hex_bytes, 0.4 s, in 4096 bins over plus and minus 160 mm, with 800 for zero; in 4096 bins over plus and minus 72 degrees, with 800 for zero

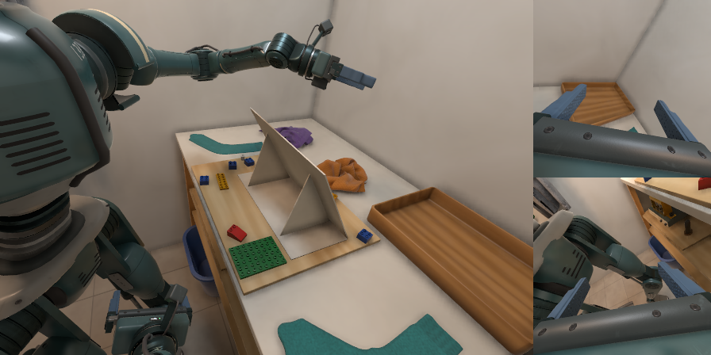R -199 510 281, -42 42 80, 89 35 28, 110. L 237 131 599, 94 21 -28, -23 -27 -94, 110. Base. Camera 1361, 5 57 82, 100 -8 0

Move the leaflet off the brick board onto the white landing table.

8008008008008008000006E37A381E920635864000800800800
